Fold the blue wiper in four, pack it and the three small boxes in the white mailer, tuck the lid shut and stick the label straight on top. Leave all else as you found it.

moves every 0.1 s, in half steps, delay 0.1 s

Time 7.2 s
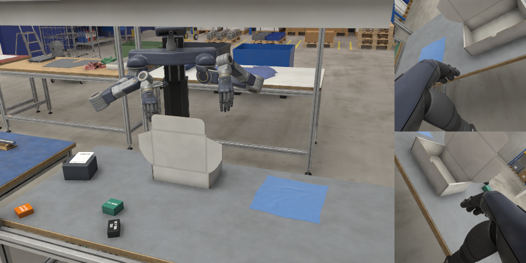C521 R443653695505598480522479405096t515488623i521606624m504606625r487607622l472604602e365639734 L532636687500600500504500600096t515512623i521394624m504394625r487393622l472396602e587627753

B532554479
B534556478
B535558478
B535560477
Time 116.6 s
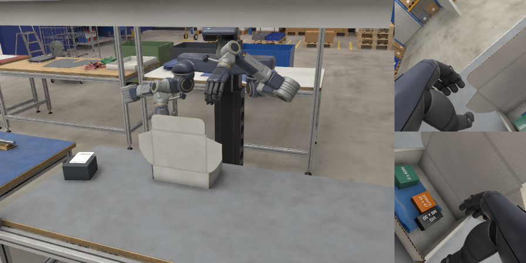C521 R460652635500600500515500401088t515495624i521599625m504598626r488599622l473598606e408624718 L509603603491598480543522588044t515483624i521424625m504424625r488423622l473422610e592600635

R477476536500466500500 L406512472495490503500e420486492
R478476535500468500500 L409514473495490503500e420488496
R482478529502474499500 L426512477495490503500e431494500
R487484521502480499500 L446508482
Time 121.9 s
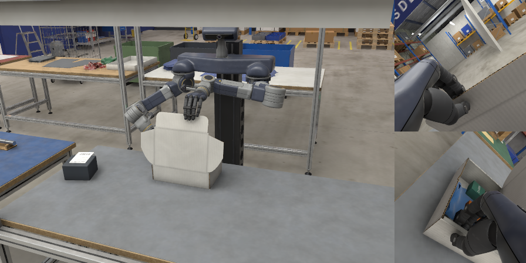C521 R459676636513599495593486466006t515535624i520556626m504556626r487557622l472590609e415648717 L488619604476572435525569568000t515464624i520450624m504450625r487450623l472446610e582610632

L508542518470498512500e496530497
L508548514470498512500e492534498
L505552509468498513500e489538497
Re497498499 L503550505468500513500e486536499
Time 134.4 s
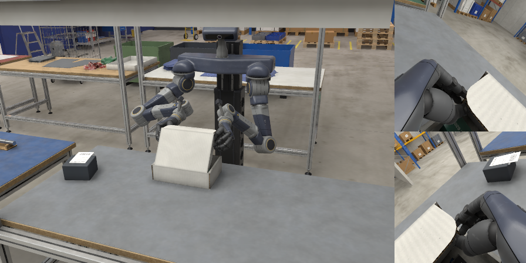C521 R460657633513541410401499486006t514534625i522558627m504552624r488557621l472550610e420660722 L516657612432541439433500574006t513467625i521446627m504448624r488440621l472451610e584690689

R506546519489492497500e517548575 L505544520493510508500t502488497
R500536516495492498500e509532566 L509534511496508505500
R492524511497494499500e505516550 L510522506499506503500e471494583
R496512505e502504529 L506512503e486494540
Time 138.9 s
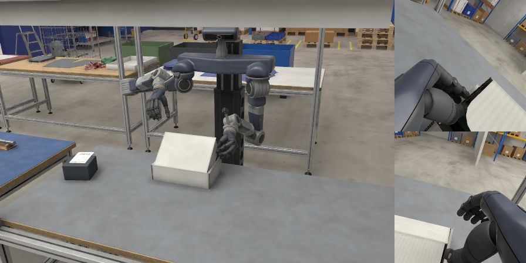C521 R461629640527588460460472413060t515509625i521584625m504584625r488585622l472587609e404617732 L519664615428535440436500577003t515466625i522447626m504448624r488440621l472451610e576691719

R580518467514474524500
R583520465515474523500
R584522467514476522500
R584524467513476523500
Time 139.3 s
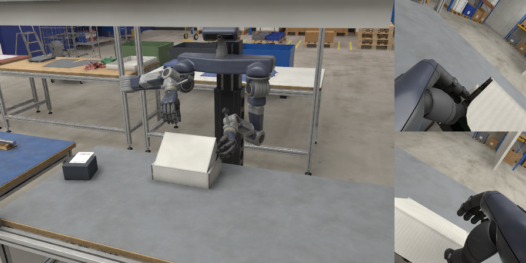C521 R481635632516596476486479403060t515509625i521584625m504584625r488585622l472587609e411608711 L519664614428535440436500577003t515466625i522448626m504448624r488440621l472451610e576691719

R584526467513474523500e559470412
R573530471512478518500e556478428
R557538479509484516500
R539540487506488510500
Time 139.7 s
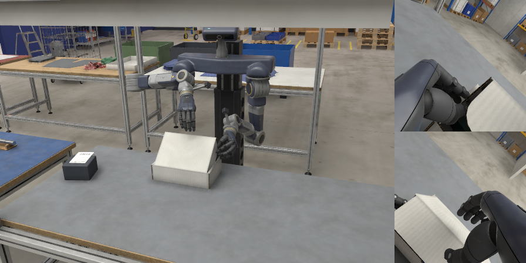C521 R495641626505599487503486401060t515509625i521584625m504584625r488585622l472587609e423604694 L519664614428536440436500577003t516466625i522448626m504448624r488440621l472451610e576691719

R526534493504492507500
R514520497502494503500
hold
hold
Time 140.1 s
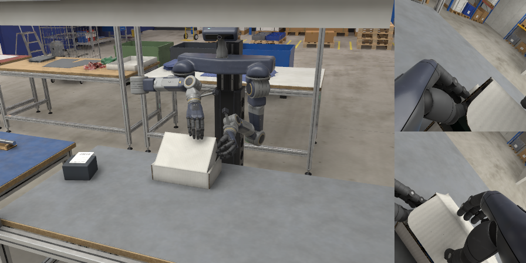C521 R500647624501599490509490401060t515509625i521584625m504584625r488585622l472587609e426606691 L519664615428536440436500577003t516466625i522448626m504448624r488440621l472451610e576691719

R499500503
R499500503497500499500 L499500503t501495499i499504499
R499500503 L500498504t500501500i500499500
R497500504496500500500 L503498505t500502500i500499500m500498500r500498500l500498500
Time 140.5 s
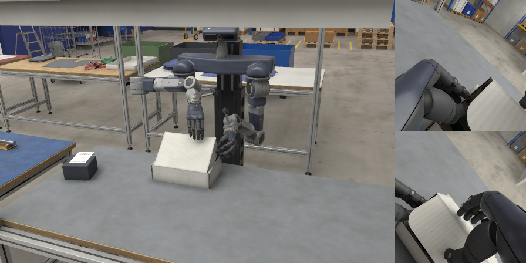C521 R500647624501599489509489401060t515509625i521584625m504584625r488585622l472587609e425606691 L519664615428536441436500577005t516467625i522446627m504448624r488440621l472451610e576691719

R498502505 L503498505t500503500i500498500m500496500r500496500l500496500
L504496507t500503500i500495501m500495500r500495500l500495500
L507494508t500507499i500487500m500491500r500491500l500487500
L514492513t500514499i500477498m500483501r500488501l500480500
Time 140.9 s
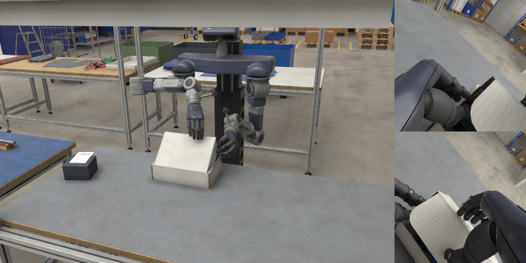C521 R499648625501599487509487401061t515509625i521585625m504584625r488585622l472587609e425606692 L520664616428536441437500578019t516473625i522440627m504439624r487431621l472440610e575691721

L522488515499502498500t500520500i499472498m500478502r500482501l499478501
Ri500499500 L533484509494508494500t499517500m500483501r500484501l500483500
L542482497490516490500t499508500i499490500m500488501r500488500l501488499
L541482484486522487500i500498500m500494500r500497500l501491499
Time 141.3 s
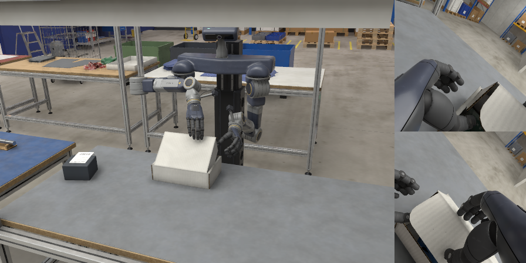C521 R499648625501599487509487401061t515509625i521585625m504584625r488585622l472587609e425606692 L526661617425537445442505581059t515491625i521416626m504419625r487414622l472419610e573689728

L537482472484526484500r500502500
L533484468484528484500l500497500
L526484469484528484500
L517486472481528483500
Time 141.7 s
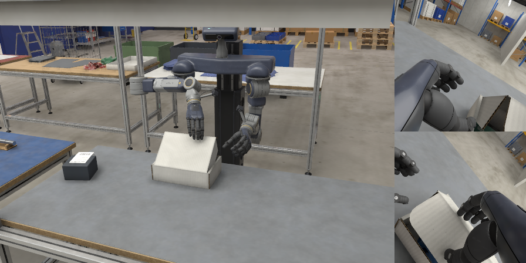C521 R499648625501599487509487401061t515509625i521584625m504584625r488585622l472587609e425606692 L533658611420540456461521590060t515490625i521415626m504416625r487415622l473413609e575691719

L509492475481528483500
L502494476482528485500
L499496478484528484500
L495498478484528484500
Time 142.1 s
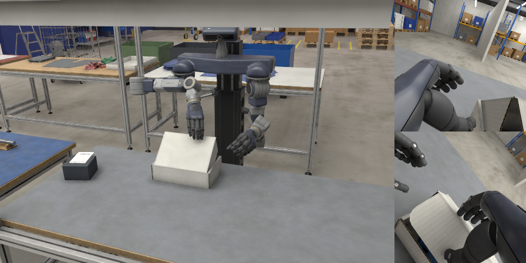C521 R499648625501599487509487401061t515509625i521584625m504584625r488585622l472587609e425606692 L534657605417546468484537592060t515490625i521415626m504416625r487415622l473413610e578692707

L488500479483528482500
L486502478481528483500
L482502480482526485500
L480502481484526484500
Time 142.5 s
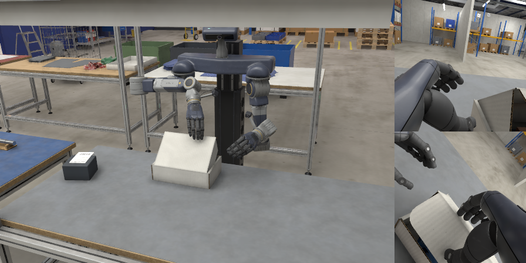C521 R499648625501599487509487401061t515509625i521584625m504584625r488585622l472587609e425606692 L531658600418553479509549587060t515490625i521415626m504416625r487415622l473413610e582691695

L480502481483528482500
L479502479484528484500
L479502479484526484500
L479502482482526485500
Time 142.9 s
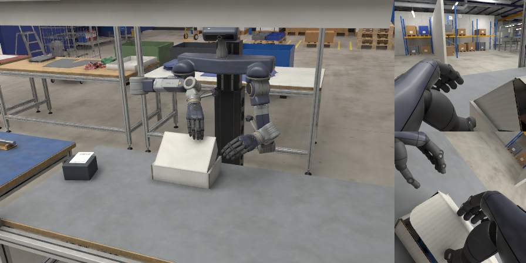C521 R499648625501599487509487401061t515509625i521584625m504584625r488585622l472587609e425606692 L527659596422561489533556576060t515490625i521415626m504416625r487415622l473413610e587688683

Rt501501500 L479502482482528485500
Ri501499500 L479504482483528482500
L480504481483526482500
L480502481484526484500
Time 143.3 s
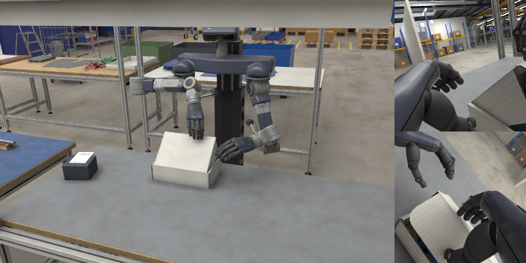C521 R499648625501599487509487401060t515509625i521584625m504584625r488585622l472587609e425606692 L522660592429570496555559559060t515490625i521415626m504416625r487415622l473413610e589682671

Ri500499500 L478502480484528484500
L478502480482528485500
L479502482482526485500
L479502482483526482500
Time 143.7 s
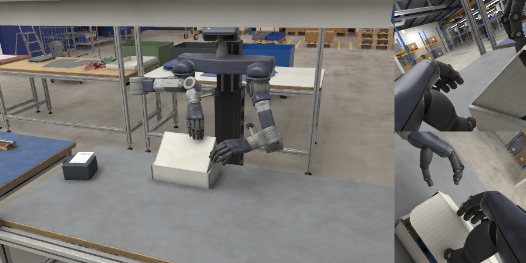C521 R499648625501599487509487401060t515509625i521584625m504584625r488585622l472587609e425606692 L518661587437578501572558538060t515490625i521415626m504416625r487415622l473413610e589674659

Rt500501500 L477502483483528482500
L477502483484528484500
L479502482484526484500
L479502482481526483500
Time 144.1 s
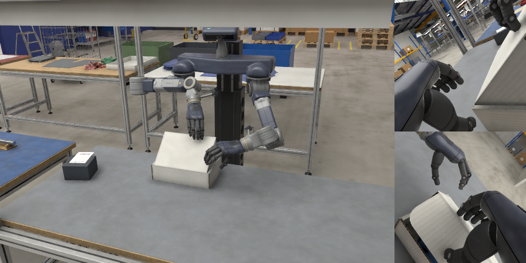C521 R499648625501599487509487401060t515509625i521584625m504584625r488585622l472587609e425606692 L513663583449586503585551514060t515490625i521415626m504416625r487415622l473413610e586663648

L477504483481526483500
Ri499499500 L475504484484528484500
L473506485484528484500
L466510489484528484500
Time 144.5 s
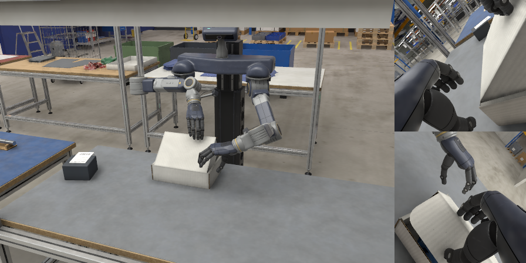C521 R499648625501599487509487401060t515509625i521584625m504584625r488585622l472587609e425606692 L508664579460592501591540489060t515490625i521415626m504416625r487415622l473413610e580650639

Ri500499500 L458516494484526484500
L440530508487522489500
R499500503497500499500 L426542523493518495500
R498506505491502500500i501499500 L432546531496512497500
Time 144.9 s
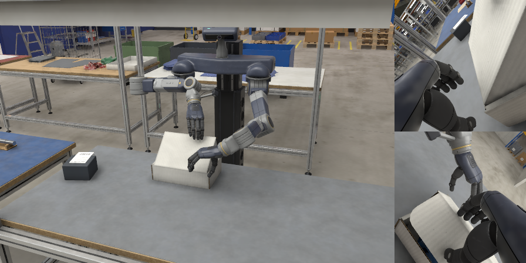C521 R499648625501599486509486401060t515509625i520584625m504584625r488585622l472587609e425606692 L496671580468595500590530470060t515490625i521415626m504416625r487415622l473413610e568642636

R500514509486502499500e489510509 L449540535499508498500
R500522509476500498500e481522515 L474528531
R498526505471500498500t499500499e481534515 L493514524
R495528496473500497500e486542512 L502506512
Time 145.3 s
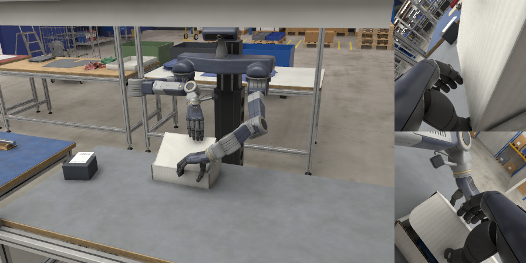C521 R499651625502596471508470405059t515510624i521584625m504584625r488585622l472587609e422611694 L489678586469595500590529467060t515490625i521415626m504416625r487415622l473413610e565647638

R495530487476498498500e485546511
R495534487483498498500e491542509 Le496494500
R495540491488500500500t500500501 Le503496496
R496544497487502501500t500501501 L502500503
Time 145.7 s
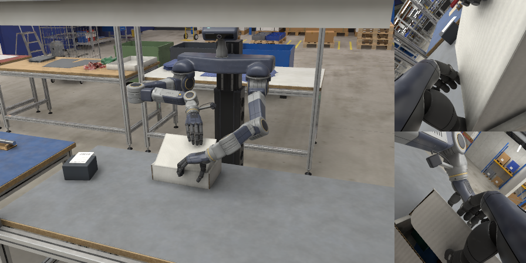C521 R498658622504591458508458410061t515508624i521584625m504584625r488585622l472587609e420619696 L489678586469595501590530467060t515490625i521416626m504416625r487415622l473413610e566647638

R499544507484500500500i499500500
R501536511490500499500
R502528508t500503500i500501500 Li500501500
R501516502t500504500
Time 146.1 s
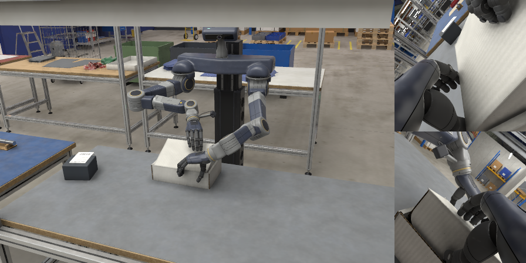C521 R498665624505588452508452413063t515507624i521585625m504584625r488585622l472587609e419629698 L489678586469595500590530467060t515490625i521415626m504416625r487415622l473413610e566647638

hold
Ri500497500m500499500r500495500l500494500
R499504498t500508500i500495500m500498500 Lt501500500
hold
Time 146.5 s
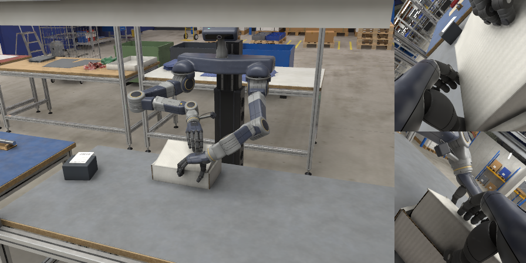C521 R498666624505588452508452413062t515507624i521585625m504584625r488581622l472582609e419629698 L489678586469595501590530467060t515490625i520416625m504416625r487415622l473413610e566647638

R499504498503500501500t500506500i500496500l501500500 Li501501500
R501502497507504501500t500502500i500499500m500499500r500501500l500501500e505482488
R503500498513508502500t500499500i500501500m500501500r500503500l500502500
R505498502522510502500t500498500i500503500m500503500r500504500l500503500
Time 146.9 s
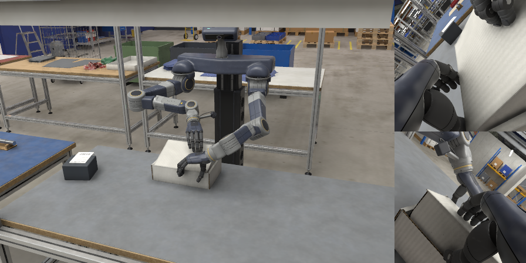C521 R499666624503590456505456411064t516506624i521585625m504584625r488581622l472582609e421626696 L489678586469595501590530467060t515490625i521416625m504416625r487415622l473413610e566647638

R508496502526514501500t500499500m500502500l500503500 Lt501501500
R511498503528516501500
R512502505528516501500 Lt500500499i501501499
R511508508527518499500 Lt499500500
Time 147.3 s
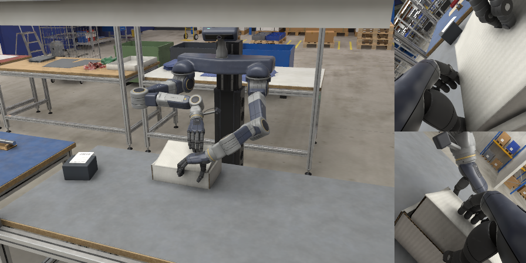C521 R500665625499596474495473404068t515505624i521588625m504588625r488584622l472585609e427622689 L489678586469595501590530467060t515491624i521416625m504416625r487415622l473413610e566647638

R511516508524518498500
R511526508520516498500m500496500e529504477 Li501500500
R508532510515510498500e522506486
R505528509509504500500m501495500 Li501500501
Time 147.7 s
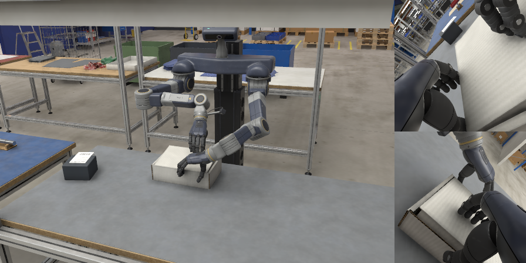C521 R502670626498599488484488402068t515505624i521588625m504589625r488584622l472585609e432622684 L489678586469595501590530467060t515491624i521416625m504416625r487415622l473413610e566647638

R503518505m501495500
R501510502
Rm500496500
hold
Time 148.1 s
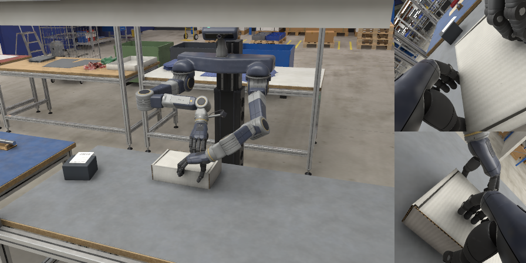C521 R502672627498599489483488402067t515505624i521588625m504587625r488584622l472585609e433623684 L489678586469595501590530467060t515491624i521416625m504416625r487415622l473413610e566647638

hold
R500478504t500503500i500497500m500499500r500501500l500502500 L501480493i500501500
R492456507t500508500i500495500m500498500 L505456481
R459454509497500499500t500511500i500494500m500499500 L525432479
R426466516496498500500t500510500i500494500m500497500e439486555 L546422488
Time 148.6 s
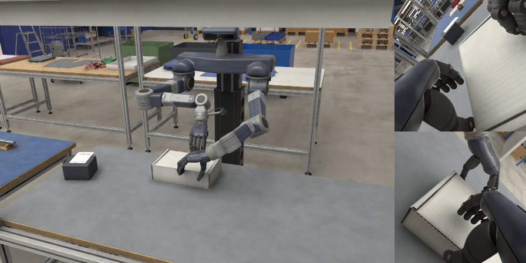C521 R501667627498599489483489402059t516510624i521584625m504585625r488584622l472587609e429621687 L490672583469595501589530467060t515491624i522416625m504416625r487415622l473413610e565640636

R408478519494498501500t499497500i500501500m500500501e428486572 L558422502500492496500i500499500
R403488522492498502500e425498588 L560430517501484493500
R401492523491498500500e433506597 L555452533504476491500
R402492521491498500500e442502601 L547468547505472488500
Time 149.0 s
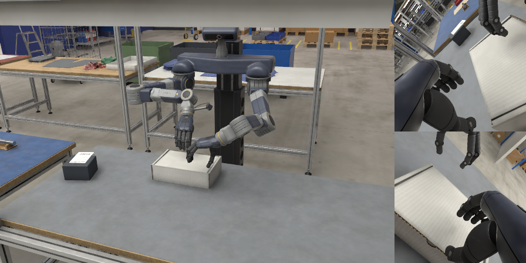C521 R480662631498599484485483403058t515511624i521584625m504584626r488585622l472587609e413619705 L503656584472596498593527474060t515491624i521416625m504416625r487415622l473413610e577643636

R400496522492498502500e453506604 L542484554507468487500
R399492520492498502500e460508609 L539482554507468487500
R400494522493498499500e472510610 L539484554507468487500
R402494521493500499500e481508605 L539486554507468487500
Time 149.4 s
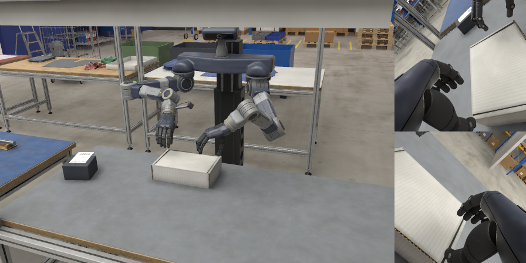C521 R458661635497597477487477404060t515509624i521584625m504584626r488585622l472587609e404621729 L512652595482598497598518498060t515491624i522415625m504416625r487415622l473413610e588651641

R402494521492500502500e488498601 L538484552507468487500
R402494521492498502500e495496597 L538484552507468487500
R402492521491498500500e503496588 L539484554507468487500
R400494522491498500500e508490576 L540484551507468487500
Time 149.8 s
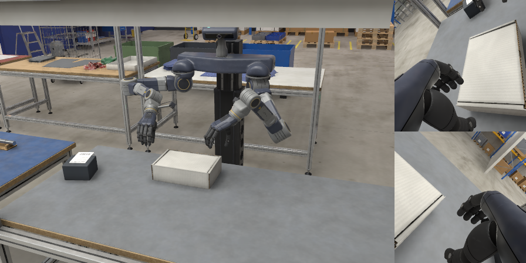C521 R436660639497596472488471405060t515509624i521584625m504584626r488585622l472587609e403620751 L521649606492600498597508524060t515491624i522415625m504416625r487415622l473413610e595654644

R400494522492498502500e509488566 L532486541505474488500
R402494521492500502500e510486551 L524490530502482492500
R402492521492500502500e510488547 L514494517503490496500
R402494521491498500500
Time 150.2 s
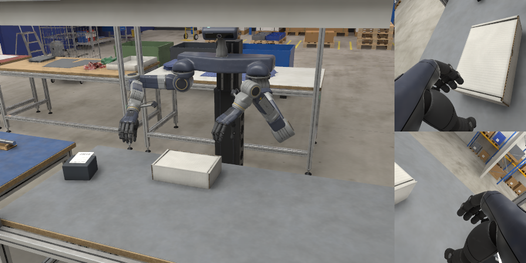C521 R414659643496594466489466407060t515509624i521584625m504584626r488585622l472587609e406617764 L527646614499600499591501541060t515491624i522415625m504416625r487415622l473413610e597653645

R402492521491498500500
R402494521492498502500
R403494522492498502500
R403494522492498502500e507554496
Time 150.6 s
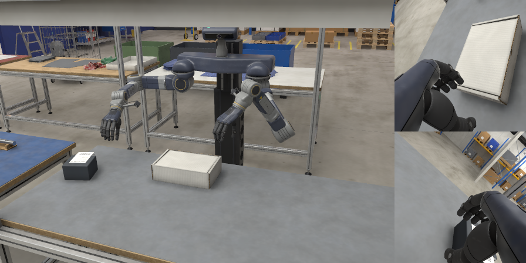C521 R392657647496591460490460409060t515509624i521584625m504584626r488585622l472587609e408627769 L527647614500600500591500541060t515491624i522415625m504416625r487415622l473413610e597653645

R403494520492498502500e503542485
R407492518492498502500e500536475
R423494518495498503500e499528473
R443496513497498502500e497512479
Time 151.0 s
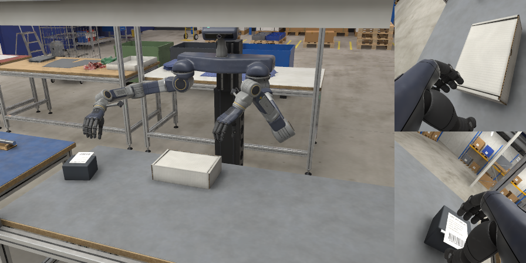C521 R371656651496589454492454412060t515509624i521584625m504584626r488585622l472587609e408635765 L527647614500600500591500541060t515491624i522415625m504416625r487415622l473413610e597653645

R472496507
R493496504498500501500
hold
R503498501
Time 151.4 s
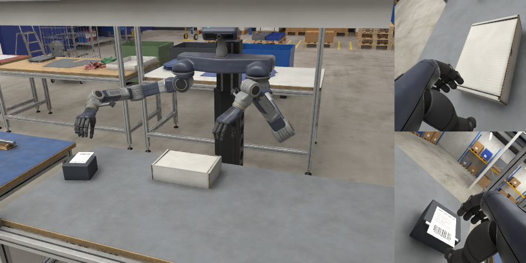C521 R365656653497588453493453412060t515509624i521584625m504584626r488585622l472587609e408636763 L527647614500600500591500541060t515491624i522415625m504416625r487415622l473413610e597653645

hold
hold
hold
R504498500
hold
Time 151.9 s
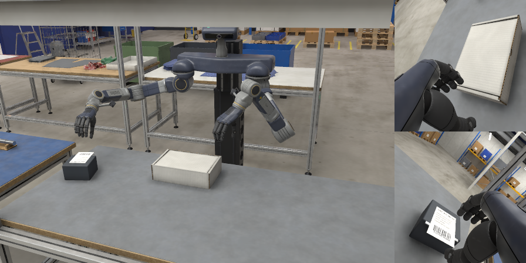C521 R365656652496588453493453412060t515509624i521584625m504584626r488585622l472587609e408636763 L527647614500600500591500541060t515491624i522415625m504416625r487415622l473413610e597653645

hold
hold
R501506502492500502500t500505500i500494500m500495499r500495500l500494500
R501518502483500503500
R499530503473500501500t500505500i500494500m500495500r500495500l500495500
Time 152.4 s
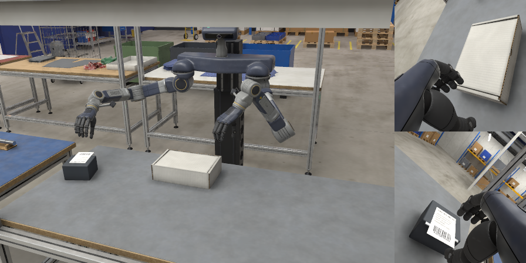C521 R365657652496586450493449414055t515512624i521581625m504582625r488582622l472583609e410641764 L527647614500600500591500541060t515491624i522415625m504416625r487415622l473413610e597653645

R498534501465500503500t500504500i500495500m500496500r500495500l500494500
R497538502463500504500t500504500i500495500m500496500r500495500l500494500
R498540501463498503500t500504500i500496500m500495500r500495500l500495500
R499540498463498503500t500504500i500496500m500496500r500495500l500495500
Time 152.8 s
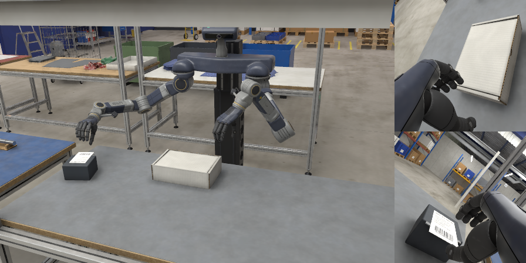C521 R364665651494571429494429430043t515517624i521574625m504576625r488576622l472576609e420661760 L527647614500600500591500541060t515491624i522415625m504416625r487415622l473413610e597653645

R497540495465500503500t500504500i500496500m500496500r500494500l500495500e537552459
R497534479472500504500t500504500i500496500m500495500r500494500l500495500
R497524463481500504500t500504500i500496500r500494500l500495500
R498514460491500500500t500504500i500496500m500496500r500494500l500495500
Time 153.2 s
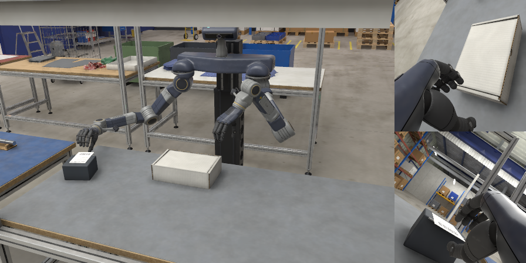C521 R363672647494552415496415448033t515522624i521569625m504570625r488568622l472570609e425669749 L527647614500600500591500541060t515491624i522415625m504416625r487415622l473413610e597653645

R499504469t500505500i500496500m500496500r500494500l500495500
R500498484t500505500i500496500m500496500r500494500l500495500
Rt500505500i500496500m500496500r500494500l501495500
Rt500505500i500496500m500495500r500494500l501495500
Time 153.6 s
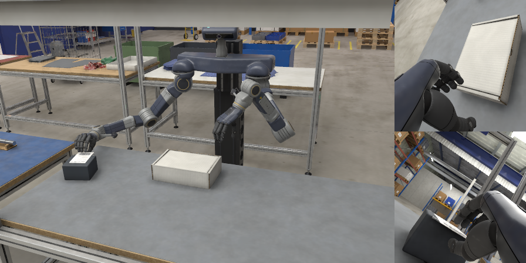C521 R362674642494550414496413450023t515527624i521564625m504566625r488561622l472563609e424668745 L527647614500600500591500541060t515491624i522415625m504416625r487415622l473413610e597653645

Rt500505500i500496500m500496500r500494500l500495500
R503498501t500505500i500496500m500495500r500494500l500495500
Rt500505500i500496500m499495500r500495500l500495500
Rt500505500i500496500m499495500l500495500
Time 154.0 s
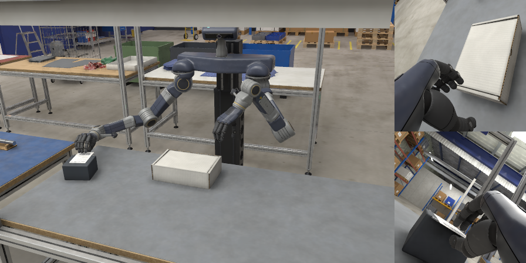C521 R362673642494550414496413450011t515533624i521559625m504560625r488553622l472557609e424668746 L527647614500600500591500541060t515491624i522415625m504416625r487415622l473413610e597653645

Rt500505500i500496500m500495500l500497500
Rt500505500i500496500m500495500
Rt500506500i500495500m500495500r500499499
Rt500506500i500495500m500499500
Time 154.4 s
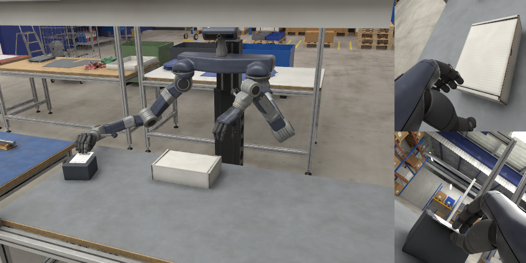C521 R363673642493550414496413450002t515537625i521554626m504554626r487552622l472553609e424668746 L527647614500600500591500541060t515491624i522415625m504416625r487415622l473413610e597653645

Rt500506498i500499499m500499499r500498499l500498500
Rt501510496i500497498m501497498
Rt501513494i499495497m501496497
Rt501511496r501498499
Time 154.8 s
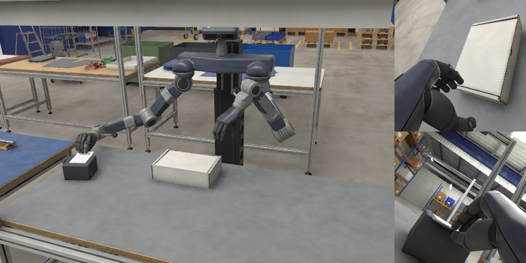C521 R362673642493550414496413450000t515540624i521554625m504554626r487552622l472551609e424668746 L527647614500600500591500541060t515491624i522415625m504416625r487415622l473413610e597653645

R503500501500500500500i499494498m500495498r501497499l500499500
L500500500500502500500
R504494507r500498499 L493502495500508500500
R503484514 L484508488500516500500
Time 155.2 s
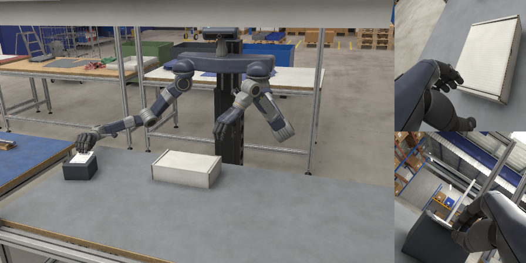C521 R363673642493550413497413450000t515540624i520553625m504553625r488551622l472550609e424668746 L527647614500600500592500540060t515491624i522415625m504416625r487415622l473413610e597653644

R503468526 L477514479500526500500
R504450537e497494536 L472514474498534501500
R505438538e494488538 L468516472498536501500
R506434536e494486538 L468518472500534500500
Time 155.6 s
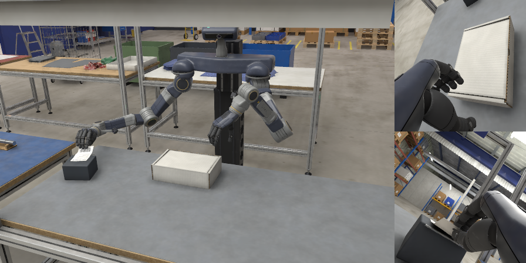C521 R363665647493550414496413450000t515542624i520553625m504552625r488550621l472550609e424667753 L521650609500600500598500520060t515491624i522415625m504416625r487415622l473413610e592651642

R515432531 L473516476500530500500
R532436524500502500500 L480510481498522501500
R564458503500504500500 L492504490498510501500
R593484482500506500500e539528529
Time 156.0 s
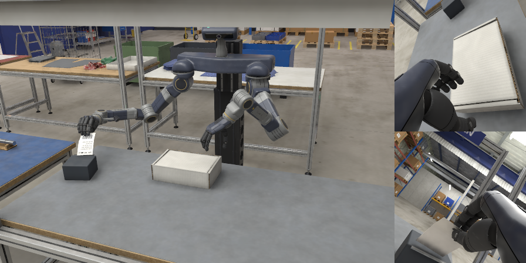C521 R368652653492550414495414450000t515542624i520553625m504552625r488550621l472550609e426668761 L515653604500600500600500500060t515491624i522415625m504416625r487415622l473413610e588648640

R608496472498506501500e540528526
R610496471498506501500
R607496470500506500500
R603496472500506500500e509496525 L501498502
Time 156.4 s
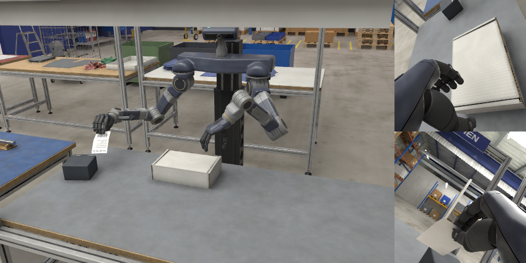C521 R390651646488550414493413450000t515542624i520553625m504552625r488550621l472550609e434673767 L516653604500600500600500500060t515491624i522415625m504416625r487415622l473413610e588648640

R592496476500506500500e485474531
R580496478498504501500e444432536
R578494479498502501500e403378527
R584500478500506500500e395362492
